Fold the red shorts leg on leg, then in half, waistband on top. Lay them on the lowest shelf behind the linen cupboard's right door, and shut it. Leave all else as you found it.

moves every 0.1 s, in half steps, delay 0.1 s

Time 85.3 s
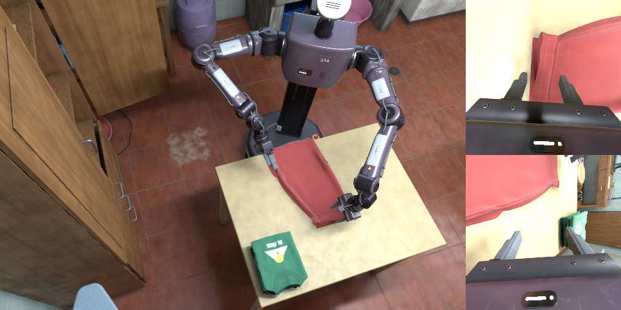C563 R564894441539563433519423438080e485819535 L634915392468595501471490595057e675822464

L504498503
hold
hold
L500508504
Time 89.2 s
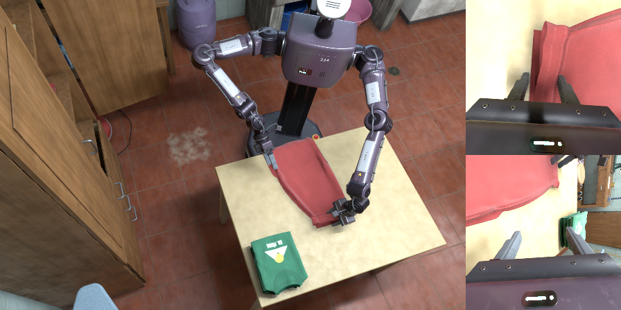C563 R564894441539563433519423438080e485819534 L633930392471596500470491595050e667833464

L498508510
L498506513501500502493
L498506513
L498508510498500501494
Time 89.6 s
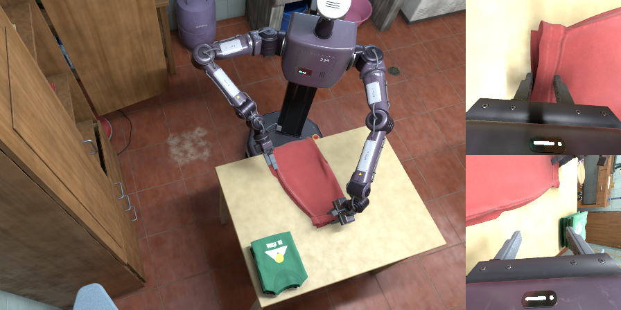C563 R564894441539563433519423438080e485819535 L633930393471596501471490595036e668833464

L499506512
L500508509500500500494
L499508512
L498510510499500498493
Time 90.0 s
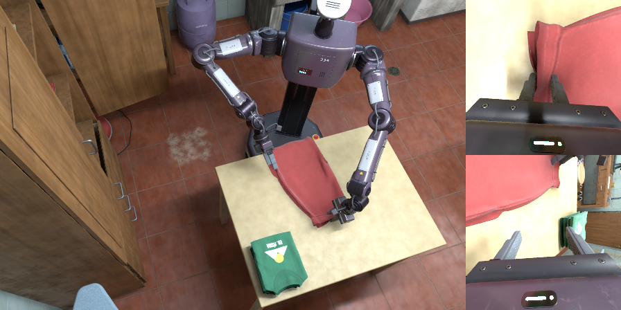C563 R564893441539563433519423438080e485819535 L633929394470595501471490595025e670832464

L499510512
L500510509498500501493
L498508510
L499510512500500500492
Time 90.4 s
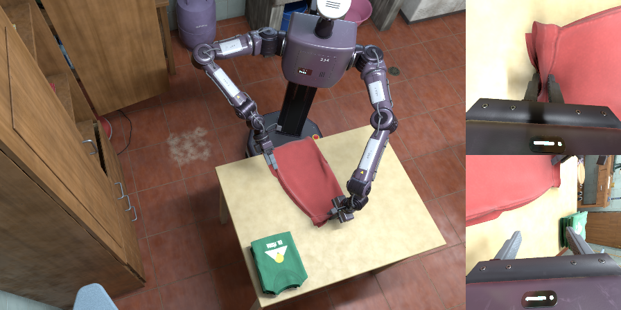C563 R564894441539563433519423438080e485819535 L632929395470595500471491595015e672831464

L500510513502500499493
L499512516502500499495
L500512518502500499495
L501512520502500499495
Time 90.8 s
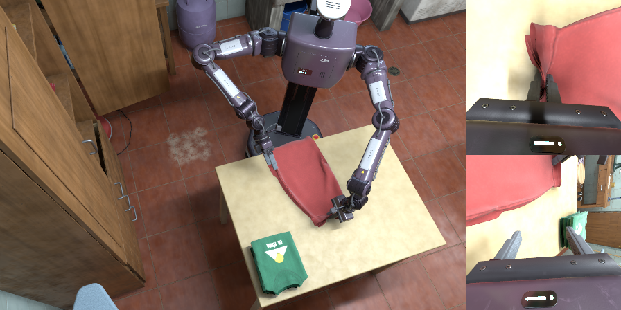C563 R564894441539563433519423438080e485819535 L632929396470595500471491595009e673830464

hold
L501510515
hold
hold
hold
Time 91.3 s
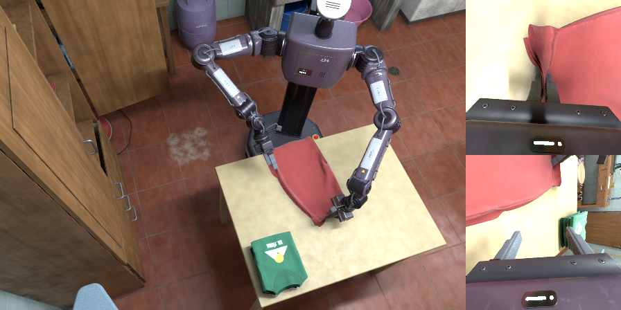C563 R564894441539563433519423438080e485819535 L632929396470595499470492595006e674830464

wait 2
L501492511501502497500
L501486515499502494500
L500480518499502494500
L499470516497500495500
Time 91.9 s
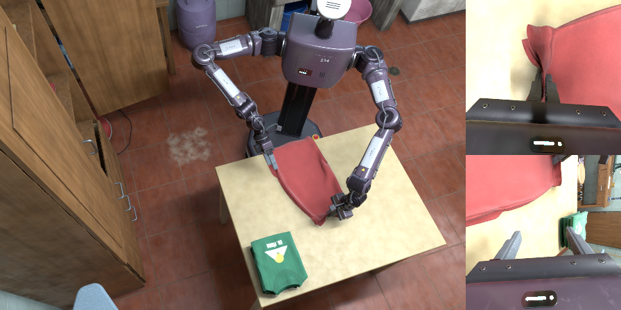C563 R564894441539563433519424438080e485819535 L631927398473596499471493595006e676828464

L498464513495500494500
L499462512494502492500
L497460515491502491500
L496460518490500489500
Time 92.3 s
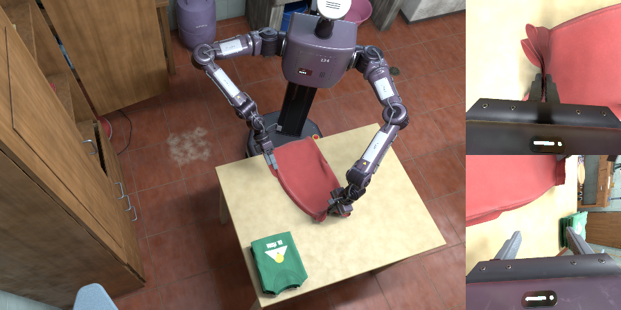C563 R564894441539563433519423438080e485819535 L631919400479598494472500596006e681820465

L495460521488500490500
L495460521488500490500
L496462522488500490500
L494466523487500493500
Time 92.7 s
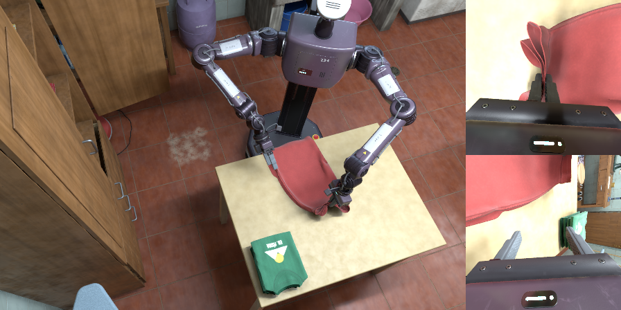C563 R564893441539563433519423438080e485819535 L629910405486598485472511595006e686814467

L494468523487500493500e511474508
L494470523487500496500e511474508
L493472526487500496500
L495474525487500496500
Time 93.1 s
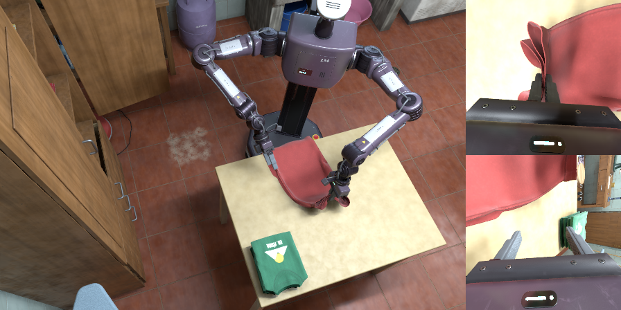C563 R564893441539563433519423438080e485819535 L628904410490596475472521594006e690808469

L494478523487500496500
L494480523487500496500
L496482522489500497500
L495484521492500497500
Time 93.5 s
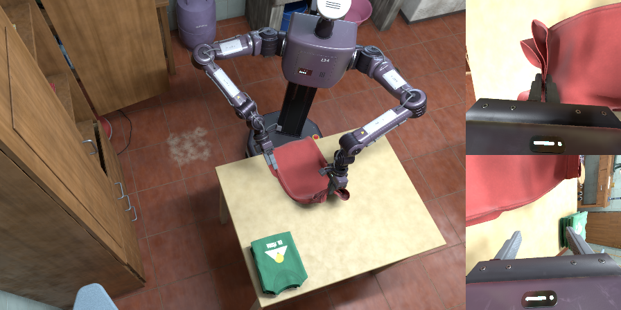C563 R564894441539563433519423438080e485819535 L627900414493594467473530591006e692806470

L498490513495500498500
hold
hold
hold
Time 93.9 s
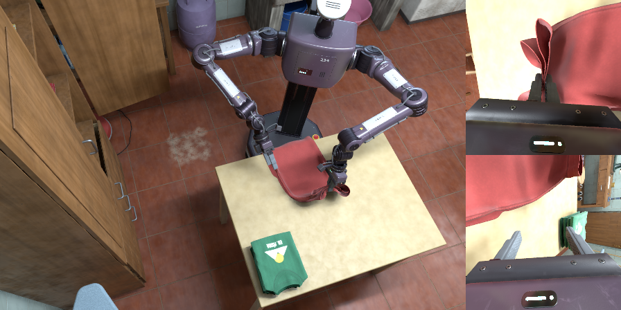C563 R564894441539563433519423438080e485819535 L626898416494593464473533590006e693805471

hold
hold
L501500502
hold
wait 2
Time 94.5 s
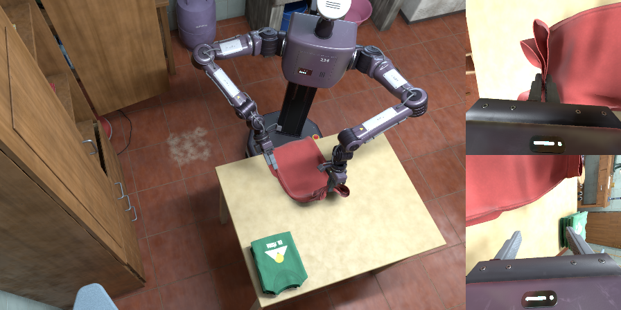C563 R564894441539563433519423438080e485819535 L626899416493593464473533591006e693805471

hold
B497499500
B489494500
L500496504 B478488500
B468482500
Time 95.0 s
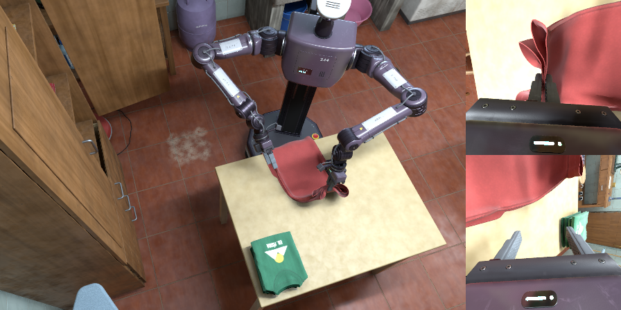C563 R564894443539564433519424438080e485819537 L626900418493593465473532591006e692805473

R497494511 B458477500
B451473500
B448471500
L500500500 B447470500
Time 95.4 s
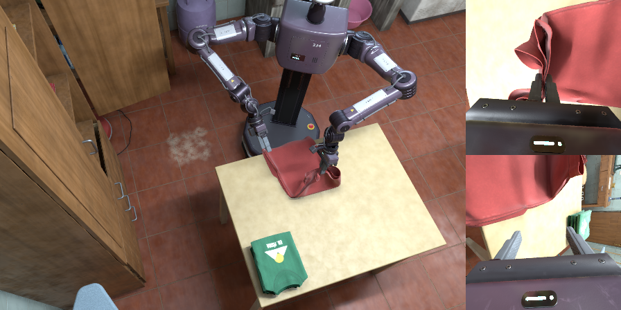C563 R557893466539563433519423438080e479819556 L619898440493593464473533590006e687805492

B448471500
B451473501
B457477501
B466482500
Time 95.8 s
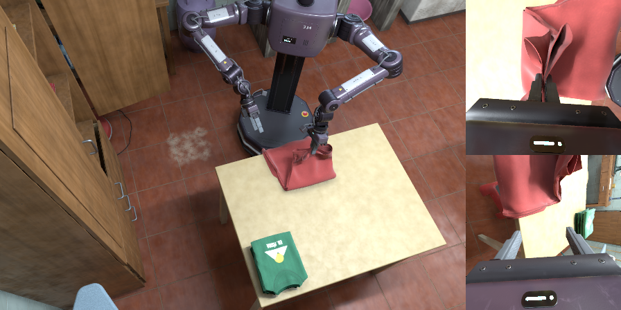C563 R549893493539563433519423439080e470819586 L610898467494593464473533590006e677806522

B476487499
B488493500
hold
hold
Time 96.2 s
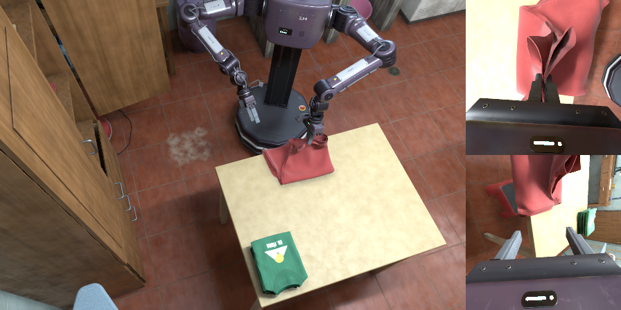C563 R546893500539563433519423439080e468819592 L608899474494593464473533590006e674806529

hold
hold
hold
hold
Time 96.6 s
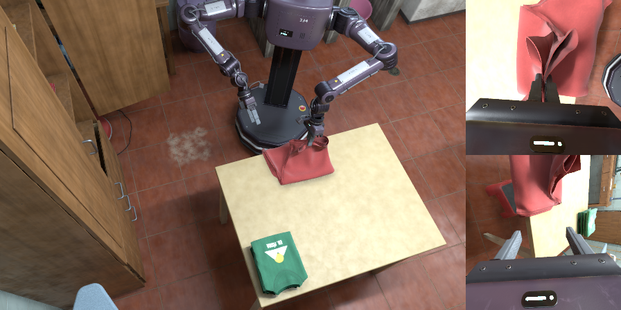C563 R547894499539563433519424438080e468819593 L609899474493593464473533591006e675805529

hold
hold
hold
hold
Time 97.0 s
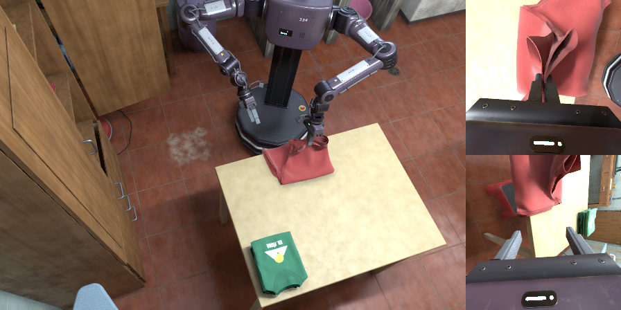C563 R547894499539563433519424438080e468819593 L608899474494593464473533590006e675805529

hold
L498500510495500498500
L497506515490498494500
L496510518487498493500
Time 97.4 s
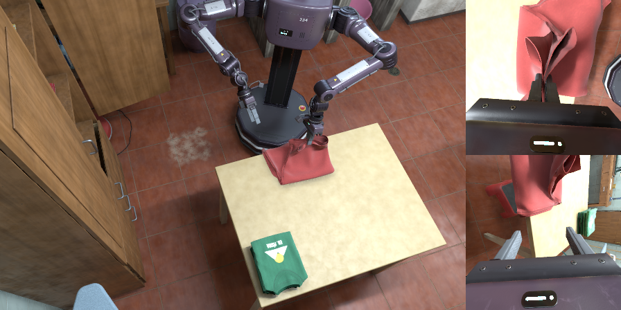C563 R547893499539563433519423438080e468819593 L608899475495592462473536590006e675805529

L497510520486498494500
L496510522485498492500
L494512523483498493500
L494514523483498493500
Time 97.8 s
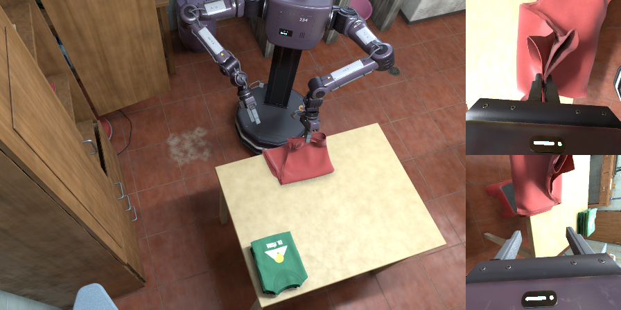C563 R547894499539563433519423438080e468819593 L607902479500588452474546585006e671806528

L496518522482498491500
L496520522482498491500
L496520522482498491500
L496522522482498491500
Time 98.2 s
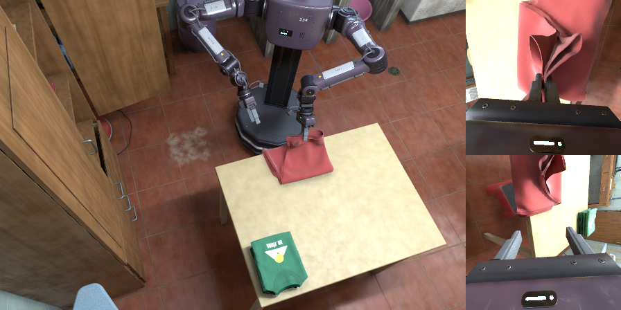C563 R547894499539563433519423438080e468819593 L605907484507579440477560576006e662809525

L495522521482496491500
L497524520482496491500e434526489
L497526520482496491500
L496526518482496491500
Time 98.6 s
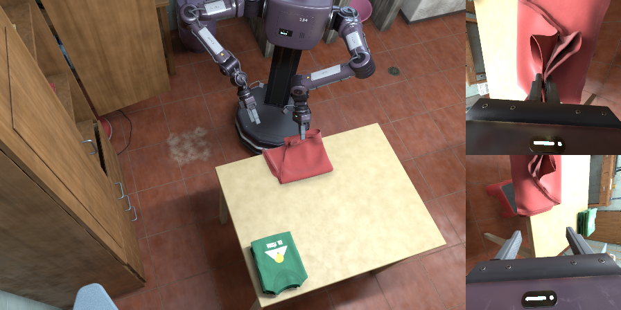C563 R547894499539563433519423438080e468819593 L604912488512571431479570568006e652813523

L498526517484498490500e427528502
L498526517485498492500e421520507
L498524514486498494500e421520509
L498524514487496493500e429526515
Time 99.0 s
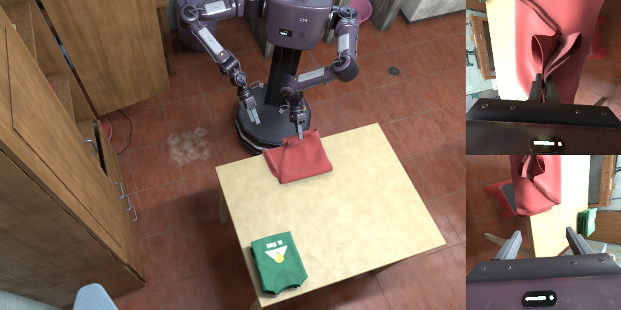C563 R547893499539563433519423438080e468819593 L603919491518561422482580558006e632820524

L500522513488496495500e433522519
Le459506512
L502502504497500499500
hold
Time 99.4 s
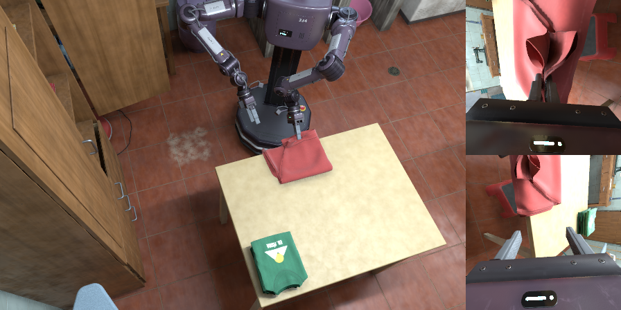C563 R547893499539563433519423438080e468819593 L603922493521556420483583553006e623823526

hold
hold
hold
hold
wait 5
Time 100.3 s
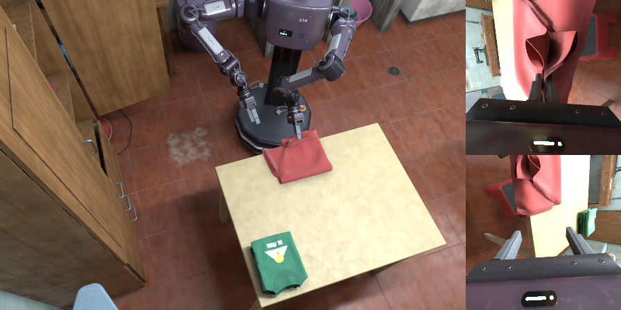C563 R547894499539563433519423438080e468819593 L603922493521556420484583553006e623823526

L503496501500500500515
L504492498500500500528
L504490495
L504488495500500500540
L504486498500500500531
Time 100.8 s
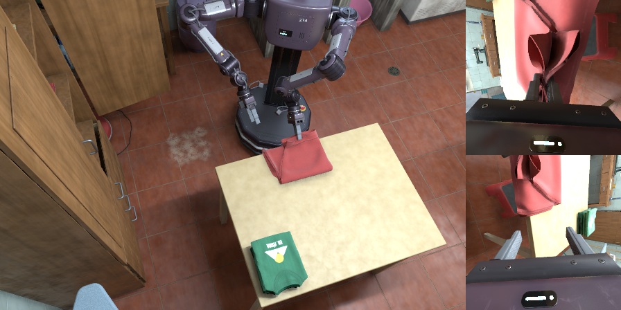C563 R547894499539563433519423438080e468819593 L603921492521556420484583554019e624822526

L502486504500500500520
L498490517504502500500e491476505
L493492531509506500504e488468506
L492492536512508501500e497470504
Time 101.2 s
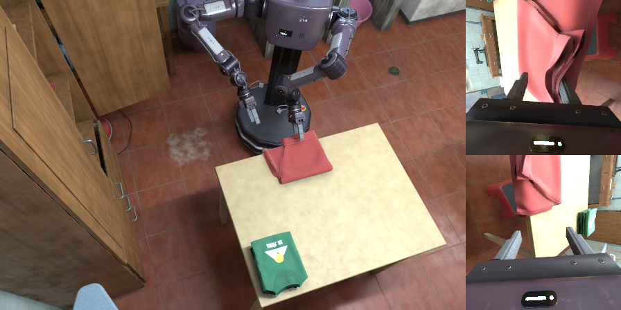C563 R547894499539563433519424438080e468819593 L603918493520557421484582555054e624818526

L493494538514508502504e509476500
L497490533512510501500
L500492530510514502503
L500492527507518501500
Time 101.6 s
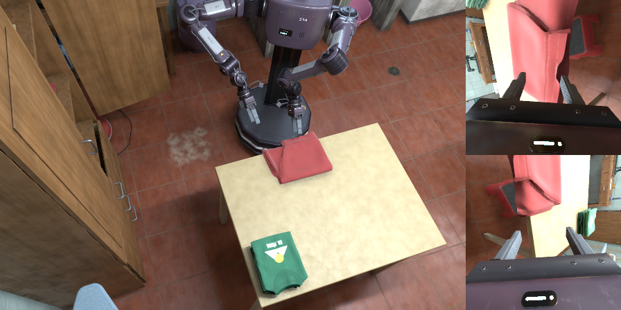C563 R547894499539563433519423438080e468819593 L601917501514564425488576563062e624812526

L502492526504518500503
L507490526503520501500
L508492525504520500503
L512492523504518500500
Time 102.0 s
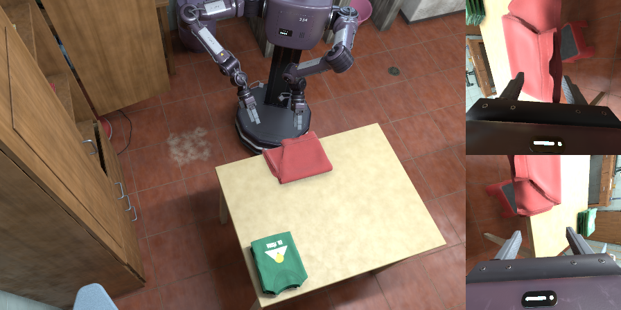C563 R547894499539563433519423438080e468819593 L601915506503568426497574567068e629808526

L516494521503518501500
L516496519503518501500
L515496517504518500504e548480497
L517496511503516501500e555482498
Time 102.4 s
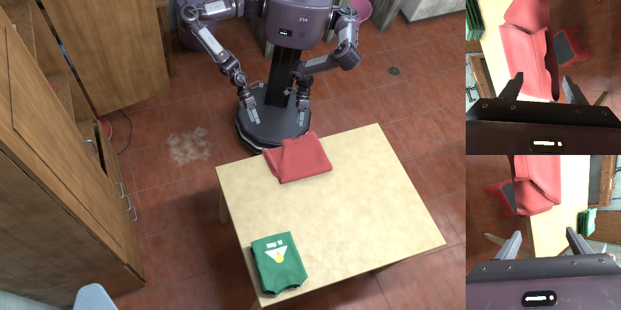C563 R547894499539563433519423438080e468819593 L604914510493570429507572569071e635804526

L517496511503512501500e552484500
L511496508502508499500e532490501
Le510496502
hold
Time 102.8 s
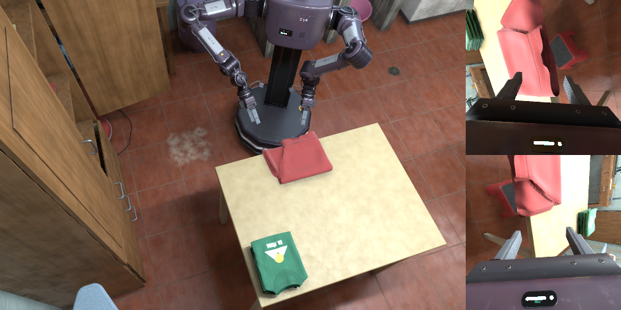C563 R547893499539563433519423438080e468819593 L607913512487571431514570570075e645801525

hold
hold
Le545526492
L500500504e588558488
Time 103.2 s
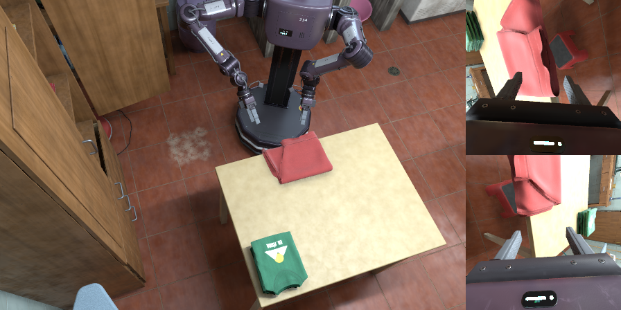C563 R547894499539563433519423438080e468819593 L607913512487571431514570570075e645801525

Le601574495
Le593576506
Le584574515
L499498503e578572520
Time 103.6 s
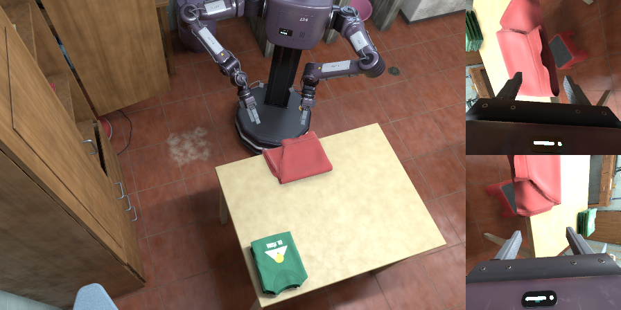C563 R547894499539563433519423438080e468819593 L607914512487571431514570570075e665816524

Le570568527
Le563564530
L499498503499500503500e557556536
Le551548537
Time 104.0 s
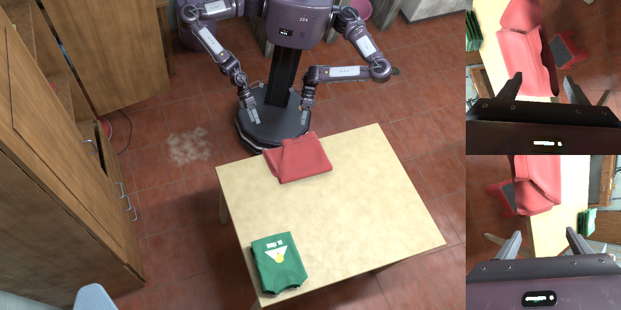C563 R547894499539563433519423438080e468819593 L607914512487571431514570570075e681832530

Le544544538
Le538540539
Le533534537
L499496503e529528534
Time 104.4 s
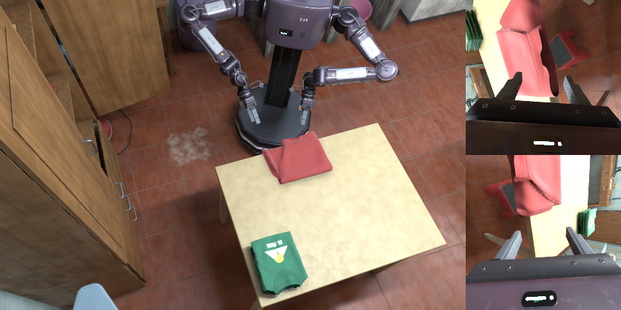C563 R547893499539563433519423438080e468819593 L607914512487571431513570570075e691843539

Le526522534
Le524520533
Le519516528
Le518514527
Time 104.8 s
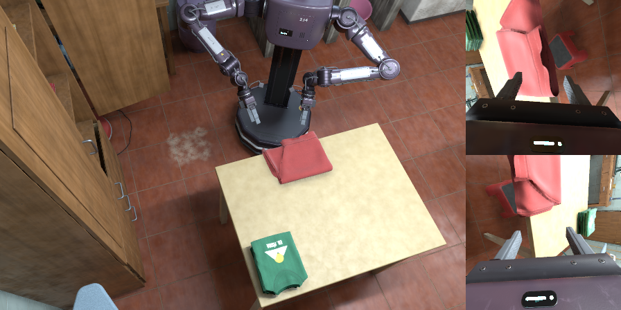C563 R547893499539563433519423438080e468819593 L607914512487571431513570570075e697849547

Le515514524
L501498502
hold
hold
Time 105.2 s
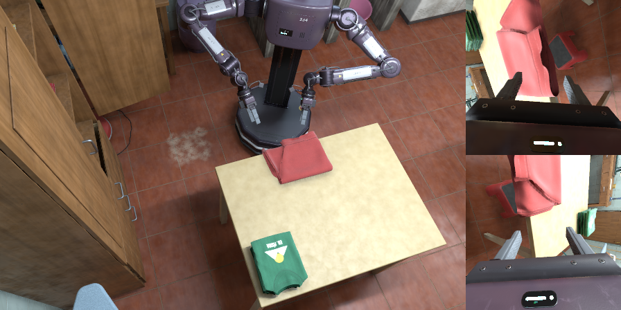C563 R547894499539563433519423438080e468819593 L607913512486571431513570570075e701852552

hold
Le504508512
Le508516520
Le508518523
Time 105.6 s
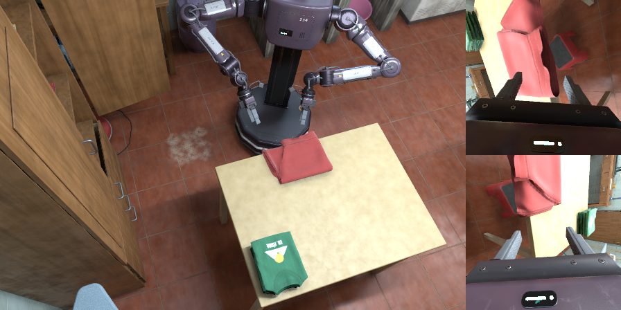C563 R547894499539563433519423438080e468819593 L606913512486571431513570570075e701852553

Le502520521
Le500522518
Le498524517
Le495526516
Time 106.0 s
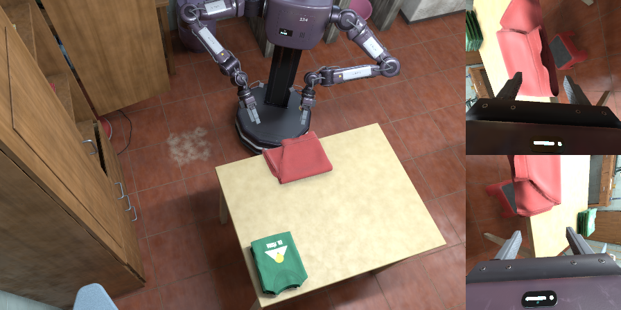C563 R547894499539563433519423438080e468819593 L607913512486571431513570570075e702856558

Le493528517
L500498500e489538522
Le486538521
Le484538522
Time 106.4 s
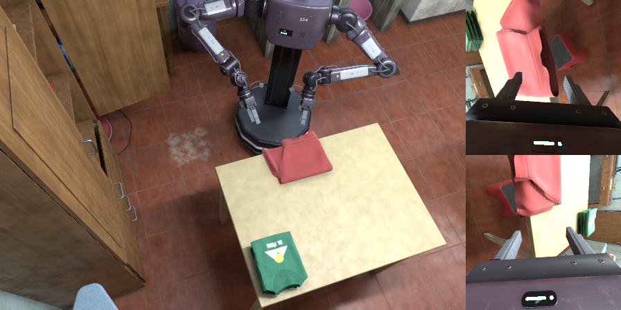C563 R547894499539563433519424438080e468819593 L607914512486571431513570570075e701862562

Le479554533
Le469574550
Le470560547
L500496500e465562554
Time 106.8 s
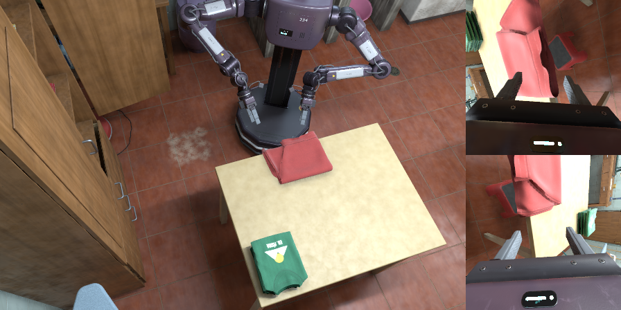C563 R547894499539563433519424438080e468819593 L607914512486571431513570570075e699869566

Le451588584
Le456566577
Le455552570
Le460540561
